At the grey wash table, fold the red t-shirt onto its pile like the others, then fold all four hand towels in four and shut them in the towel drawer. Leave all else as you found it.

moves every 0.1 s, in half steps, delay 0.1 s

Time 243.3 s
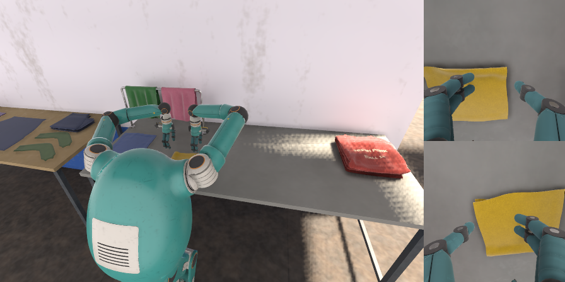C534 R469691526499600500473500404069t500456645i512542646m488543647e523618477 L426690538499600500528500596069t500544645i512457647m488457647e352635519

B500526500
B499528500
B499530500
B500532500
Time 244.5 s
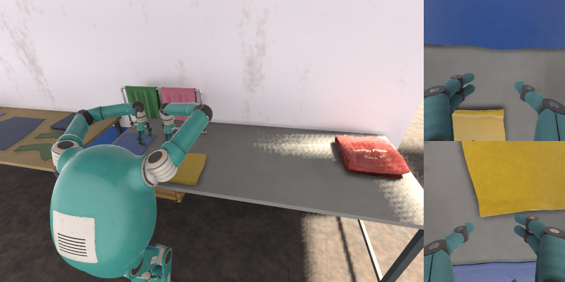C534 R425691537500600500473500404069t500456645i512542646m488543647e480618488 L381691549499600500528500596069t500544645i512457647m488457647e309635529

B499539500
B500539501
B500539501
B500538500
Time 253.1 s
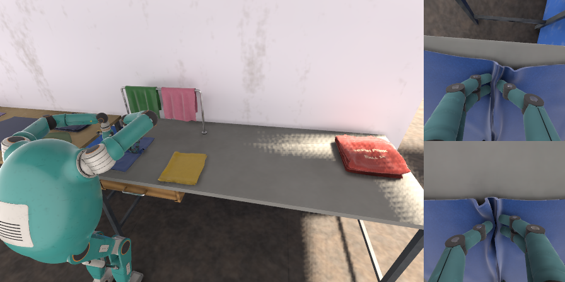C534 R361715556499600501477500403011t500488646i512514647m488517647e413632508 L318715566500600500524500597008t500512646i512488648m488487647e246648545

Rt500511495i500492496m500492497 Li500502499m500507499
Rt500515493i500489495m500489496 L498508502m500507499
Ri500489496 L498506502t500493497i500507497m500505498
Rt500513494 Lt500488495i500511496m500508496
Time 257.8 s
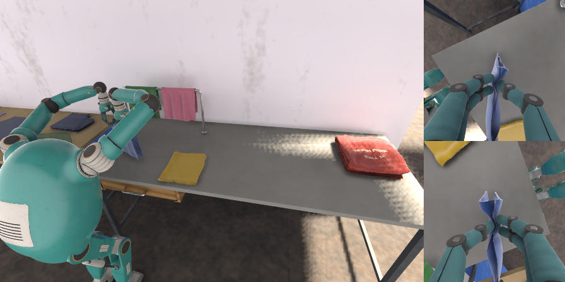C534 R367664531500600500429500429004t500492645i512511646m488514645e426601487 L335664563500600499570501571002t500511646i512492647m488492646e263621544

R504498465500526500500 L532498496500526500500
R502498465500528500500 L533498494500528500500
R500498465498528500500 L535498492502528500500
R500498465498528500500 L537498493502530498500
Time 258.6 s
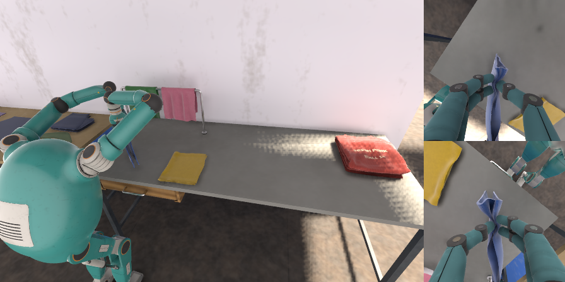C534 R367663517501600500406501465003t500492644i512511646m488514645e431598479 L351663559500600500593500536002t500511646i512492647m488492646e280620542

R495498470498532500500e500486486 L544500486500532500500
R493500473498532500500e498486488 L544498486500532500500
R492500477500532500500e498488490 L542498487502532498500
R492500479500532500500 L540500485502530498500
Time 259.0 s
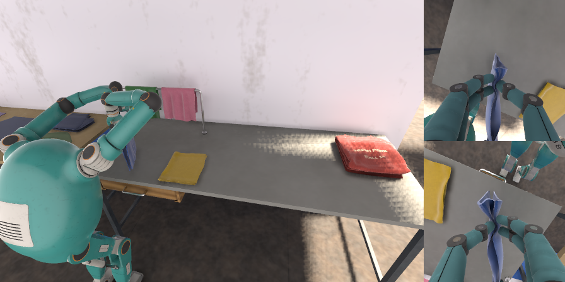C534 R366663512501600500401501489003t500492644i512511646m488514645e430595477 L361663556500600500599500512001t500511646i512492647m488493646e289620539

R495500481500528500500 L536500486500528500500
R495498485500526500500 L534500486500526500500
R496500487498522500500 L532500486500524500500
R494500489498520500500 L528500487500522500500
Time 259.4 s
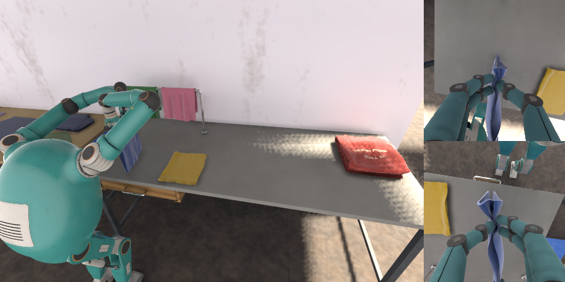C534 R365662508501600499400501509003t500492644i512511646m488514645e430594475 L369663553500600500600500491001t500511646i512492647m488493646e297620536

R495500493500518500500 L522500488500518498500
R497500492500516500500 L519500491500514498500
R497500494500512500500 L517500493500512500500
R497500496500510500500 L513500494502510500500
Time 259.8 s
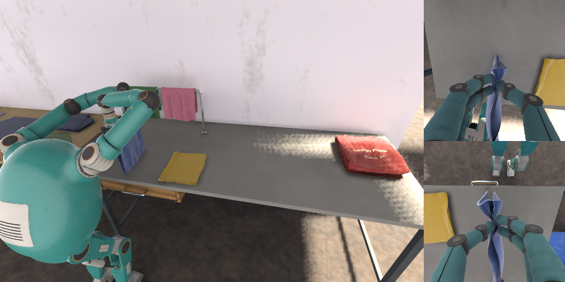C534 R364662506501600499402501521002t500493644i512511646m488513645e430593475 L373663551500600499598500480001t500511646i512492647m488493646e302620533

R498500498500506500500 L509500494502506500500
R500498498500504500500 L506498497500504500500
hold
R500500500
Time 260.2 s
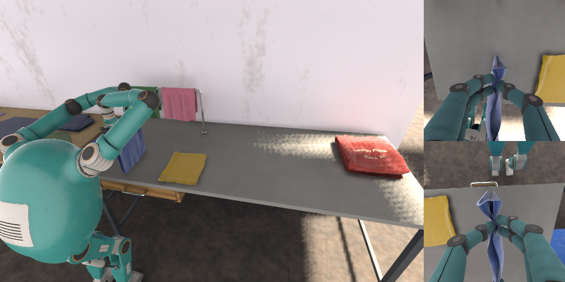C534 R364662506501600499403501524002t500493644i512511646m488513645e430592475 L374663550500600500597500476001t500511646i512492647m488493646e303620532

hold
hold
hold
hold
hold
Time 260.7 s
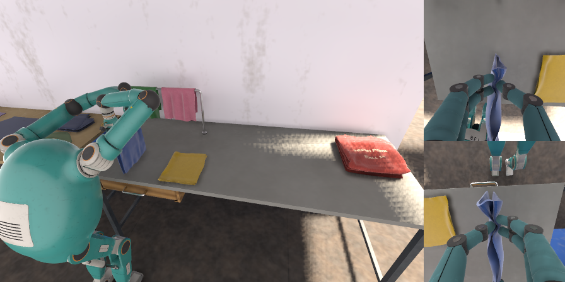C534 R364662506501600499403501524002t500493644i512511646m488513645e430592475 L374663550500600500597500476001t500511646i512492647m488493646e303620532

hold
hold
R496502499 L494504501
R488506502500500498500 L489506504500500498500
R479512506499500496500e474490523 L479512506499500496500
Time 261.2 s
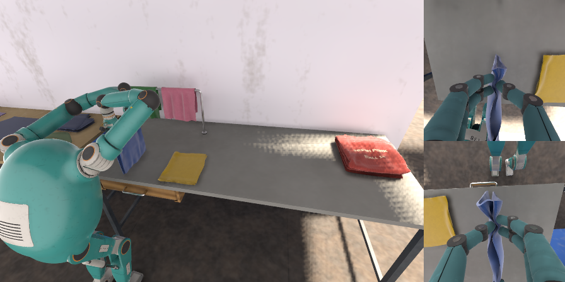C534 R362663507502600499403502524002t500493644i512511646m488513645e429592476 L373664550501600500597499476001t500511646i512492647m488493646e301620534

R469518507499500494500e463488533 L469518507499500494500
R459526507497500492500e451490545 L459524509499500492500
R453532510497500492500e440494553 L453528510496500490500
R449534513498500490500 L449532513496500489500
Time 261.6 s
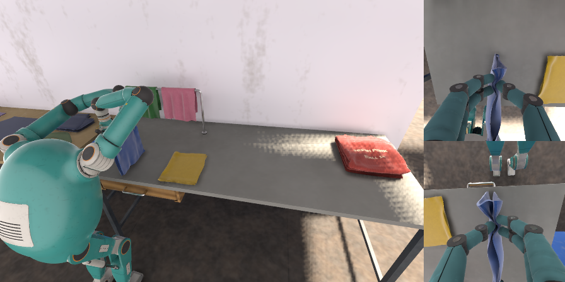C534 R354668508507600497403507524002t500493644i512511646m488513645e418590486 L365669552506600499597494476001t500511646i512492647m488493646e288625541

R449536511498500490500 L449534513496500489500
R451540509498500490500 L449536511496502489500
R451540511498500488500 L451538511498502488500
R451540511496500489500 L453538510498500488500
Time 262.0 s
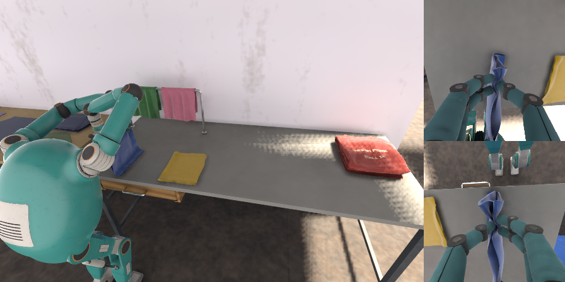C534 R343677511516599496404516523002t500493644i512511645m488513645e402591498 L354677554515599496596484476001t500511646i512493647m488493646e272632546

R453540510496500490500e421516538 L451538513496500490500
R453540512498502490500e424514531 L451540513496500490500
R453540510498500490500 L453540512498500488500
R453540510498500490500 L451540513498500488500
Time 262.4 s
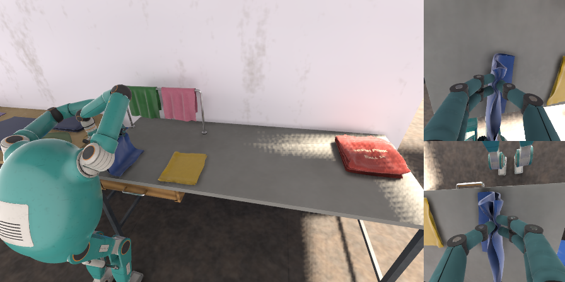C534 R333686513524597493406525523002t500492644i512511645m488513645e385596505 L344685557523597494594476477001t500511646i512493647m488493646e257639546

R453540512498500490500 L451540513496500490500
R453540512498500490500 L453540512496500490500
R453542510498500490500 L453542512498500488500
R453542510498500490500e425538511 L451542513498500488500
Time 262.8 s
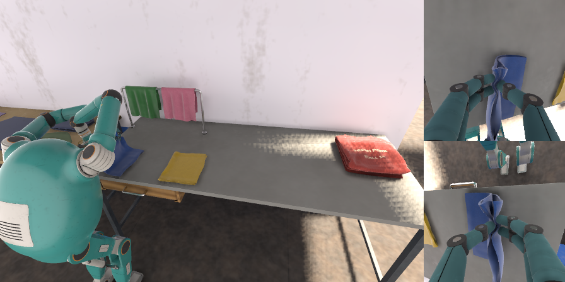C534 R321696516533594491409534523002t500493644i512511645m488513645e369604510 L332695560533594492592467478001t500511646i512493646m488493645e242646544

R451540511498500490500e428538506 L453540512498500490500
R453540510498500490500e432542504 L453540512498502490500
R455542512498500490500e431546502 L453540512496502490500
R455542512498500490500e435552497 L453544510496500490500e476516490
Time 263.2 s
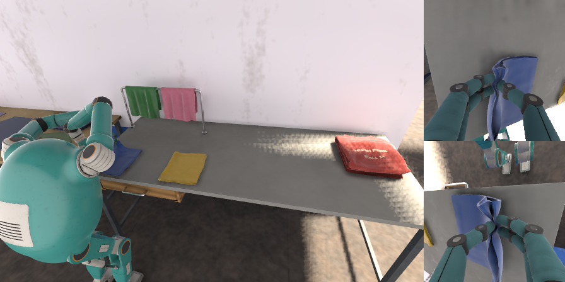C534 R312704518539591490411541522002t500493644i512511645m488513645e353614511 L323703562539592490589460478001t500512646i512493646m488493645e230651540

R457540510498500490500e438552493 L457540512498500490500e455518477
R463534509499500492500e448546491 L461532511498500490500
R471528507499498494500e460538491 L468528506499500492500
R481518505499498496500e470524491 L481518505
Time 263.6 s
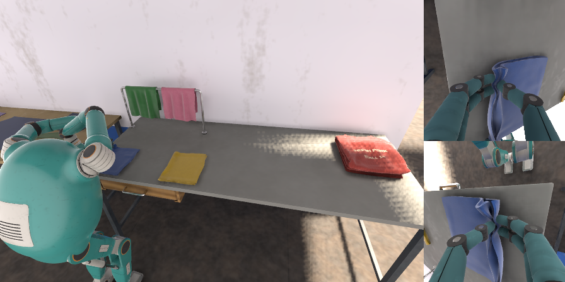C534 R304712520545588488414547521002t500493644i512511645m488513645e341624509 L315711564545589489586454478001t500512646i512493646m488494645e222655535

R490512502 L488512502500500498500
R496506501
hold
hold
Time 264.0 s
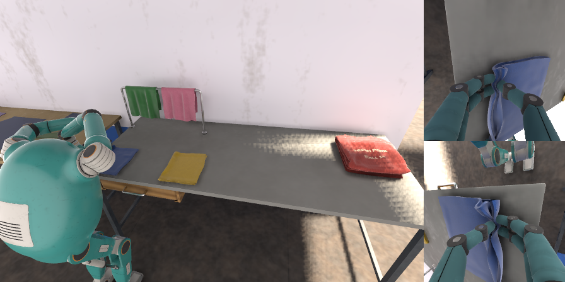C534 R303713520546588488414547521002t500493644i512511645m488512645e339626509 L313712564546588489586453478001t500512646i512493646m488494645e221655535

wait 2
L500502502t500487494i500509497m500506498
Rt500510495 Lt500494497i500502499m500501500
R500498500500502502500t500506497i500495499m500495499 L500502500500500502500t500501499i500495500m500495501
R498498500501502504500t500497499i500501500m500500501 L500502500501500504500t500502499i500494500m500494501
R498498500501500504500t500489501i500507501m500506501 L500502500t500508499i500487500m500488500
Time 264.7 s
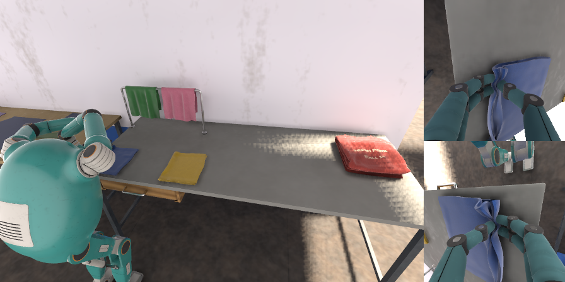C534 R303713520545589488414547521003t500492644i512511646m488512645e340625509 L313713564545589489586454478005t500513646i512491646m488490646e221655535

R498498500503500504500t500491501i500505501m500504501 L498502500501500504500t500504499i500492500m500493500
R496498501503500504500t500484501i500513501m500512501 L496502501501500504500t500510500i500489500m500488500
R494500503501500506500t500494500i500505500m500504500 L496500501501500504500t500504500i500496500m500496500
R490500504502500510500t500492500i500508500m500507500 L490500502502500510500t500507500i500494500m500493500
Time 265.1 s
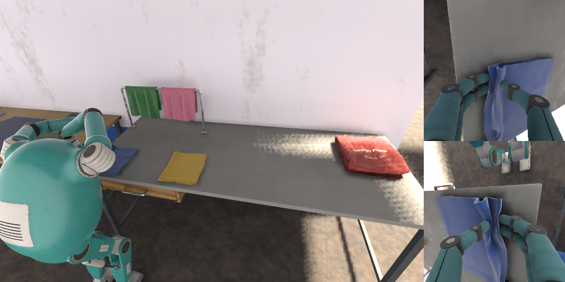C534 R302713521542590489412543522027t500477645i512521647m488521647e341625509 L313713565542590489587457478026t500522645i512479646m488479646e222655535

R483500505504500513500t500497500i500504500 L482500503502500514500t500504500
R471498507505500515500t500496500i500505500m500505500 L471500507505500515500t500504500i500496500
R459498509505500515500 L459498509505500517500t500503500i500497500m500497500
R455500512505500517500t500498500 L455498510503500518500
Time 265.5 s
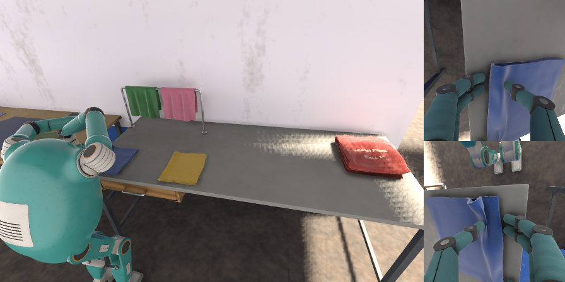C534 R297713522533594492409534523034t500474645i512525647m488525647e342624510 L308713566533594492591466477034t500526645i512475646m488475646e221652535

R457498512503500518500t500496500i500504500m500504500 L457498512503500518500t500504500i500496500m500496500
R465488510503500518500e500488498 L465490510505500515500i500496500
R473476507505500517500t500496500i500504500m500504500e508474499 L473476507505500515500t500504500i500496500m500496500
R480452503505500515500t500495500i500506500m500506500 L478452504503500518500t500506500i500494500m500494500
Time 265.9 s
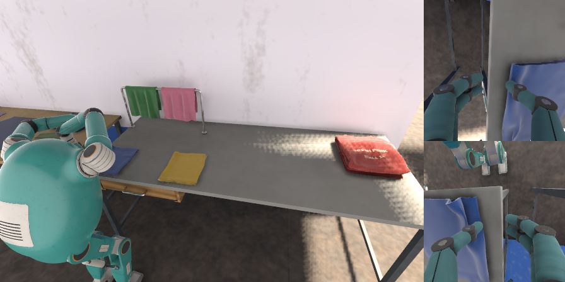C534 R288711524520598495405521524042t500470645i512529647m488529647e342622509 L299712568521598495595479476042t500530645i512471647m488471647e220648535

R484434503505500515500i500504500m500504500 L486434502503500516500t500504500i500496500m500496500
R492438503502496512500t500495500i500505500m500505500 L494436501504496510500t500505500i500495500m500495500
R498452502501492506500 L498452500501492506500
R502462502500492500500 L498462502500490502500
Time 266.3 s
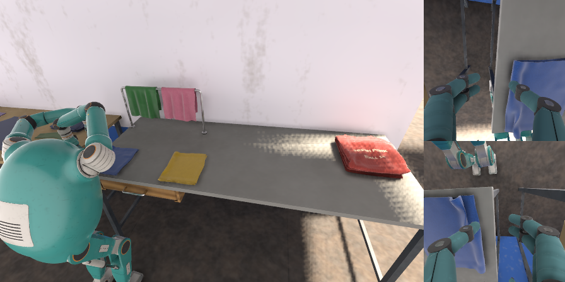C534 R285699525511599498403511522052t500465645i512534647m488534647e347615509 L296699569511599498597488478052t500535645i512466647m488466647e222641536

R506464501500490498500 L501464504500490498500
R511466502499488496500e507476493 L503464504500490498500
R515468504499488496500 L505466503500488498500e502480500
R517470503499488496500 L505470505500488498500
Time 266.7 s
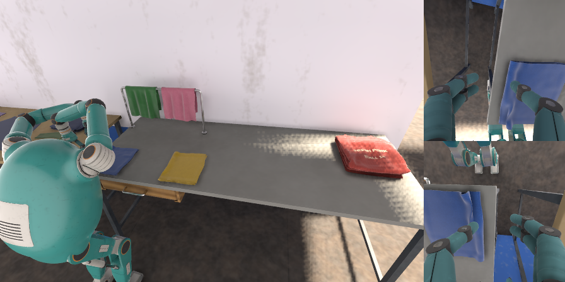C534 R286691526512599499402512514055t500463645i512535647m488535647e349610508 L296691569512599499598488486055t500537645i512465647m488465646e222638536

R519470505500488498500 L505472507500488498500
R527476505500488498500 L509478505498488498500
R531476505499490496500 L511474506499490496500
R533478504499490496500 L514476508501490496500
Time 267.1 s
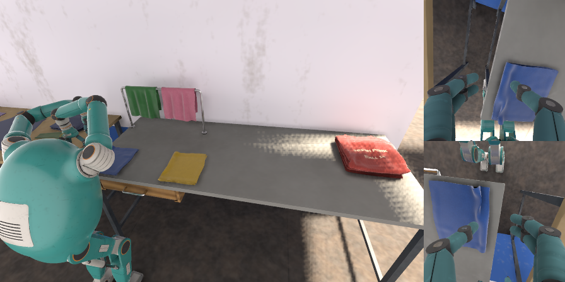C534 R293684527514599500401514505055t500463645i512535647m488535647e354606508 L298684571514599499599486496055t500537645i512465647m488465646e223635537

R537480504500488498500 L516480507500488498500
R545484504500488498500 L519484507500488498500
R550488506499488496500 L521488506500488498500
R550492506499490496500 L521492506500490498500
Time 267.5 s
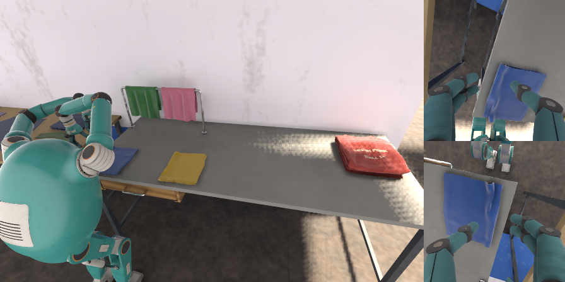C534 R301680528516599501401516497055t500463645i512535647m488535647e363603509 L301681572516599501599484504055t500537645i512465647m488465646e226634538

R545494504500492498500e536486498 L521496506500490498500
R535496502500494498500 L517498505
R522498500500496498500 L511498502502496498500
R511500502 L504498501
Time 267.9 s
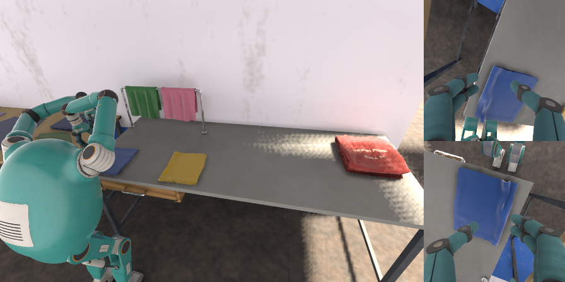C534 R310679528517598502402517491055t500463645i512535647m488535647e369601509 L306680573517599501598483509055t500537645i512465647m488465646e229635540

hold
R500500500
hold
hold
R502498502500498500500 L500498500500498500500
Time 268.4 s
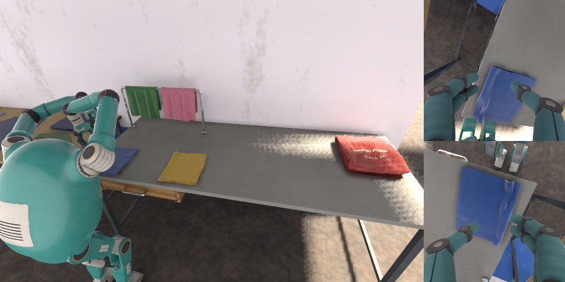C534 R311679529518598502402518490055t500463645i512535647m488535647e370601509 L306680573518598502598482510055t500537645i512465647m488465646e229635540

R507498503500494500500 L500496502500496500500
R515496504500492498500 L503494504500492498500
R523492506501488496500 L503492504499488496500
R530488509501482494500 L503490504501482494500
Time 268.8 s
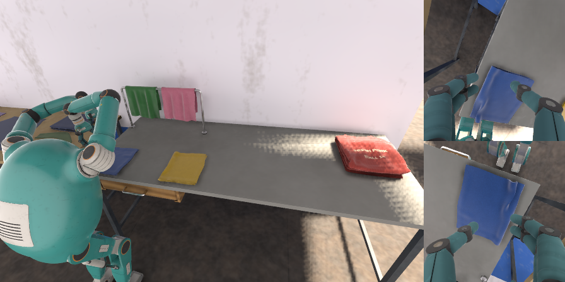C534 R315678530519598504404520482055t500463645i512535647m488535647e372601509 L306678574520598503596480518055t500537645i512465647m488465646e229634540

R537486512501478492500 L505486505503478493500
R544484517503476491500 L505484507503474491500
R548480520504472489500 L507482507502472489500
R553478523504470489500e530482489 L509480507504470489500
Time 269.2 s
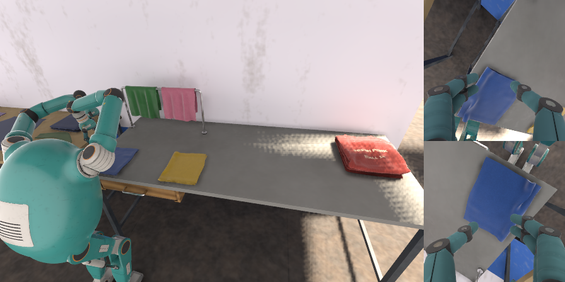C534 R325674534525596510411527464055t500463645i512535647m488535647e378599508 L308674576525596510589473537055t500537645i512465647m488465646e227633539

R553478527504470489500 L510478508506470489500
R552478530506470487500 L510478508506470489500
R550480532508472486500 L510480508506470489500
R548478532508472486500 L514478508508472486500
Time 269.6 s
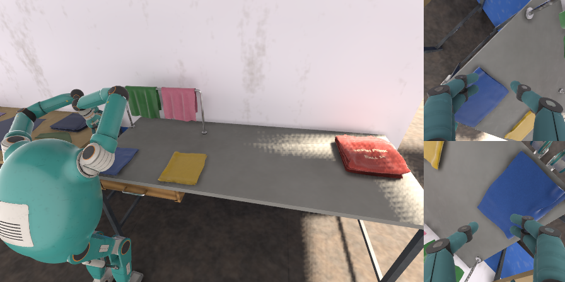C534 R336669541530593521424537447055t500463645i512535647m488535647e386596505 L310669578530593521576463554055t500537645i512465647m488465646e225632538

R546478533510474488500 L514478508510474488500
R544478533510476488500 L514478510510476488500
R543478535510476488500e526486483 L514478512510476488500
R541480537512476488500 L516480511512478490500e502488500
